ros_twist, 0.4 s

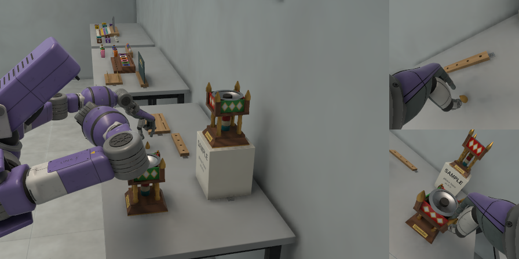R 456 38 187, 4 -1 -100, 100 -5 4, 4, tips 16 35 123, 17 63 125, 7 45 63, -10 43 56. L 667 506 64, 0 0 -100, -98 -22 0, 17, tips 15 -25 124, 15 -69 125, 7 -44 74, -10 -40 66. Base. Camera 159 -1123 833, 38 83 -40, 91 -41 2

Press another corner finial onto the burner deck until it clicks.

right_twist: {linear: {x: -0.001, y: 0.000, z: -0.025}, angular: {x: 0.00, y: 0.00, z: 0.00}}
right_gripper: {position: 0.000}
right_thumb: {thumb_x: -0.003, thumb_y: 0.003, thumb_z: -0.001}
right_index: {index_x: 0.000, index_y: 0.000, index_z: 0.000}
right_middle: {middle_x: 0.000, middle_y: 0.000, middle_z: 0.000}
right_ring: {ring_x: 0.000, ring_y: 0.000, ring_z: 0.000}
left_twist: {linear: {x: 0.000, y: 0.000, z: 0.000}, angular: {x: 0.00, y: 0.00, z: 0.00}}
left_gripper: {position: 0.017}
left_thumb: {thumb_x: 0.000, thumb_y: 0.000, thumb_z: 0.000}
left_index: {index_x: 0.000, index_y: 0.000, index_z: 0.000}
left_middle: {middle_x: 0.000, middle_y: 0.000, middle_z: 0.000}
left_ring: {ring_x: 0.000, ring_y: 0.000, ring_z: 0.000}
cmd_vel: {linear: {x: 0.000, y: 0.000}, angular: {z: 0.000}}
